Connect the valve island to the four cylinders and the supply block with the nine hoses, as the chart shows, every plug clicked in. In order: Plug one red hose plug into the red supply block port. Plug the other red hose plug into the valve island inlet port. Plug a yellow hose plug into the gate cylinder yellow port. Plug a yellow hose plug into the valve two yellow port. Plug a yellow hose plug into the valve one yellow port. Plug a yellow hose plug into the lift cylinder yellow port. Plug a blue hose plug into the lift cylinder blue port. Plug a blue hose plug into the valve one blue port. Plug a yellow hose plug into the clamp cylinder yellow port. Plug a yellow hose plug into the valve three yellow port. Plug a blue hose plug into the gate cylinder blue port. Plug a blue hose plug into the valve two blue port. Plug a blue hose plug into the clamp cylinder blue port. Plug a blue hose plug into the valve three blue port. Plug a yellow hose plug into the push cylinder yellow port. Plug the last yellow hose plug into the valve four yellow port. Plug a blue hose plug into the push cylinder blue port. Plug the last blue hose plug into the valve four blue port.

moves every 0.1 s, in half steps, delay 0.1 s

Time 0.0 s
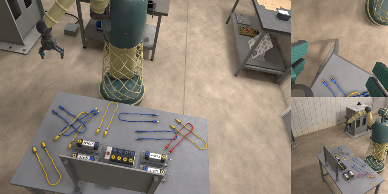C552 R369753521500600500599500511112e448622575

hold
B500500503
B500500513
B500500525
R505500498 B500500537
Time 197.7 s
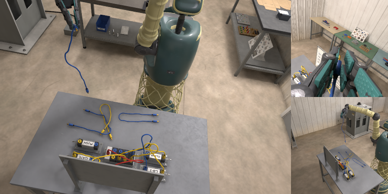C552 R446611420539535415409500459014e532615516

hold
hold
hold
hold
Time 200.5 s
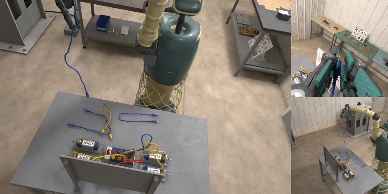C552 R446611420539535415409500459014e532615516

hold
hold
hold
hold
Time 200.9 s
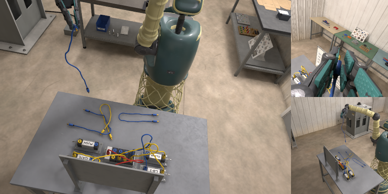C552 R446611420539535415409500459014e532615516

hold
hold
hold
hold
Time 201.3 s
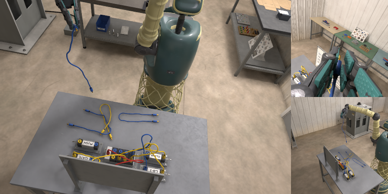C552 R446611420539535415409500459014e532615516

hold
hold
hold
hold
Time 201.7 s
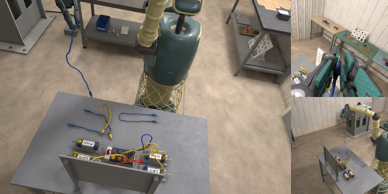C552 R446611420539535415409500459014e532615516

hold
hold
hold
hold
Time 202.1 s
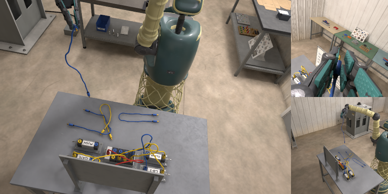C552 R446611420539535415409500459014e532615516

hold
hold
hold
hold
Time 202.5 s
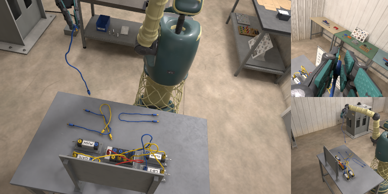C552 R446611420539535415409500459014e532615516

hold
hold
R502504501
R502532501
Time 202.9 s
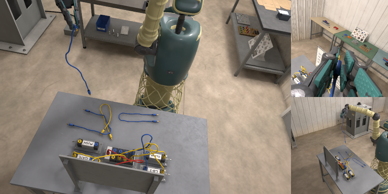C552 R446611420539535415409500459014e532615516

R503566499502498501500e512504490
R506600501511486505500e497508476
R509622500521470511500e475512465
R511632501529456517500e459516452
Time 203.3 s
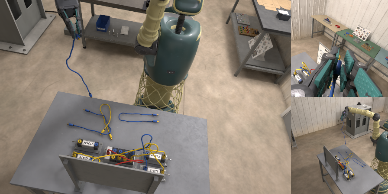C552 R447628421543540419412499452014e531617512

R512632504535448524500e458522441
R516630504534444531500e469528433
R521628502532442534500e476522450
R522630500528442539500e488518462
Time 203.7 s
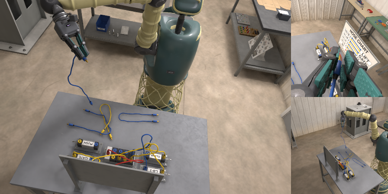C552 R449653421557562447432499426014e526621502

R520632501522444540500e512524454
R519634494517444542500e534534441
R520634483514446543500e549540438
R519634476510448543500e560542438
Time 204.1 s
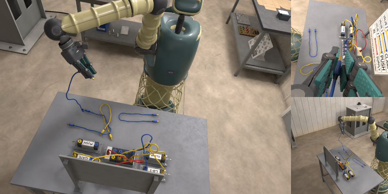C552 R454686420548586486474499403014e530628489

R515632474504448545500e568542445
R512630468500448545500e568540454
R511628461496448543500e549524478
R507628454490450542500e523502503
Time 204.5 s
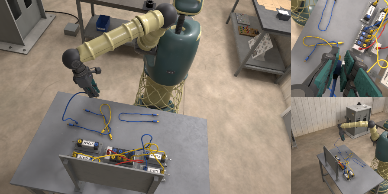C552 R457715413521598503514500401014e542635479

R506626449486450542500e513498506
R504622444480450539500e498496504
R505618437477450537500e494504495
R501616431474450534500e486512484
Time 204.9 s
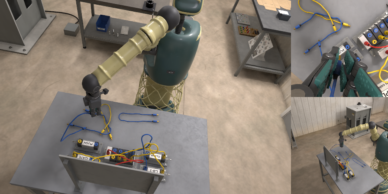C552 R458743402492600495551500414014e541636479

R497614427473452531500e463514475
R493610425470454528500e425508476
R491606424468454524500e384506482
R490592428468460520500
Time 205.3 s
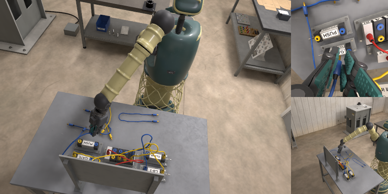C552 R457769386477593471578500438014e526639472

R492576436472466515500
R495552448479474510500
R497534465484484505500
R497514483489492504500
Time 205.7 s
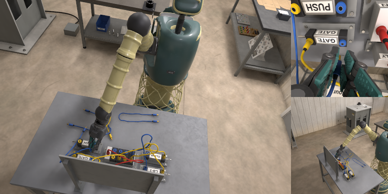C552 R455784373477584451591500458014e501644470

R496504494
hold
R500500500498500499500
hold
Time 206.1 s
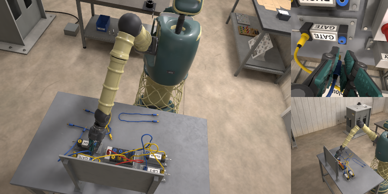C552 R455786371477582448592500460014e497645471

R500498500
hold
hold
hold
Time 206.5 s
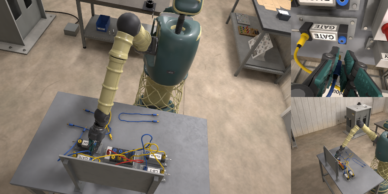C552 R455786371478582447592499460014e496644471

R501500498
hold
hold
hold
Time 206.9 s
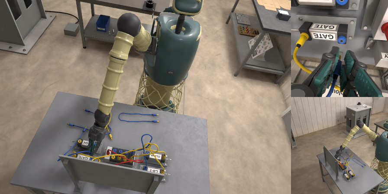C552 R455786371478582447592499460014e496645471

hold
R498516504498500504500
R497530505496500504500
R496538503
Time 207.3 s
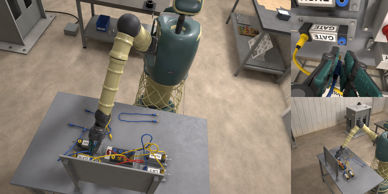C552 R455789371476581446592500460014e494646470

R497536501
R502528501
R504520502
R502512501
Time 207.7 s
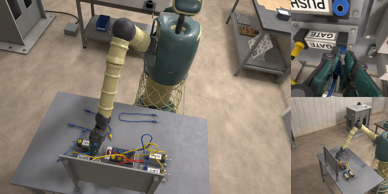C552 R454796372476581446592500460014e490650467

R500508500
R500506500
R500504500
R500506500
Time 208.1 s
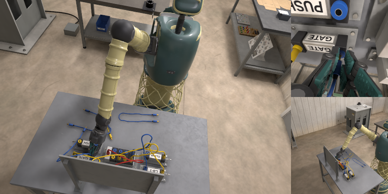C552 R454798371476581446592500460014e489651466

R502508501
hold
hold
hold
R500512500
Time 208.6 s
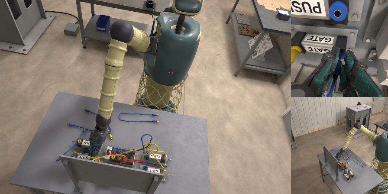C552 R454798371476580445592500460014e488652466

R499522502
R499528502
R499528502
R500526500
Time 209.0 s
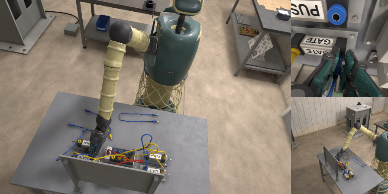C552 R454801372476579444592500460014e485654465

hold
R499510502
R499504502
R500500500
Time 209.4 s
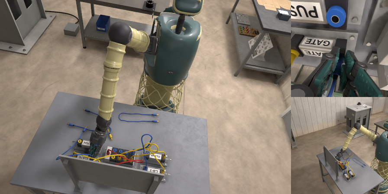C552 R454801371476580445592500460014e486654465

R499498502
hold
hold
R499498502500500500511
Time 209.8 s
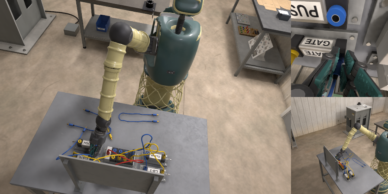C552 R454801371476581446592500460014e486654465

hold
hold
hold
R505486507
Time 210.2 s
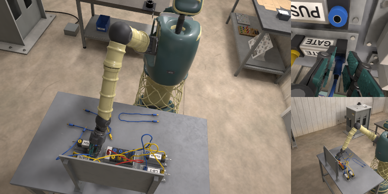C552 R454801372476581446592500460025e486654465

R512460520
R510446538510498498500
R501448556525498490500
R484472563542496483500
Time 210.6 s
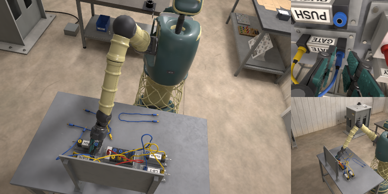C552 R455793378478584450592501461025e491647470

R468504560554496478500
R455524558559496476500
R453526562564494476500
R455520567565494477500
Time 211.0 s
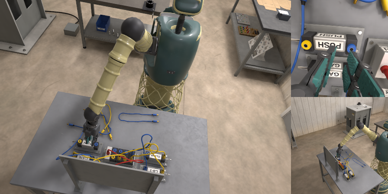C552 R447794393497600491594500465025e500650464

R457516568564494479500e484574438
R457514568564494479500e474584440
R458516566565494477500e462592443
R460516562562496480517
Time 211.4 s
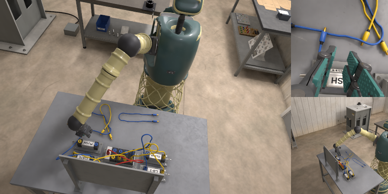C552 R438797407512592538595500469025e495667452

R464514554553496484500
R471512544545496487500
R481508533534498490500
R487508521521498495500
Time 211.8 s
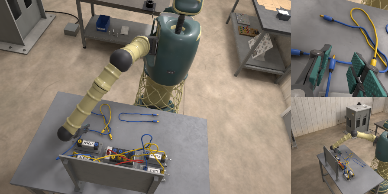C552 R432799417520573565596500471042e488682445

R495504511510498498500
hold
R501498503503500499500
hold
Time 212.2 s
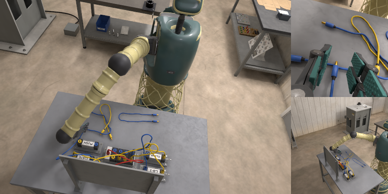C552 R431800418520570569596500472042e487685444

R500502500
hold
hold
R505514503492496503486
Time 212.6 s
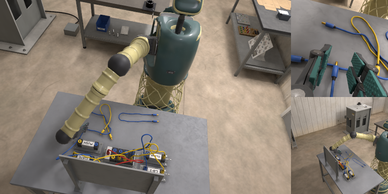C552 R431800418520569569596500472042e487685444

R507530504487494503500
R505534503492496503500
R502530501
R500526500
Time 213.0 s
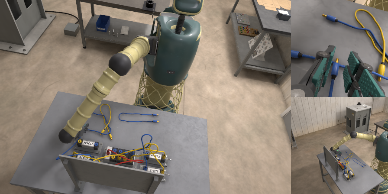C552 R432807419517574566597500475028e487685443

R500520500
R502512501
R502506501
hold
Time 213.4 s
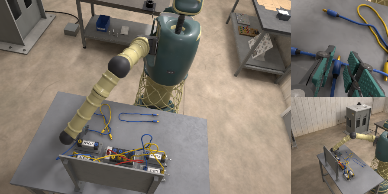C552 R432810419517574566597500475028e487687442

hold
R502500501498500499479
hold
R502498501500500500500
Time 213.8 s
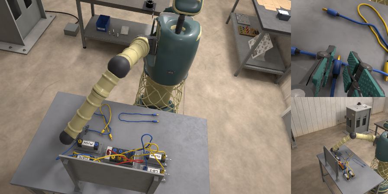C552 R432810419517574565597500475014e487687443

hold
hold
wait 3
R499500502
hold
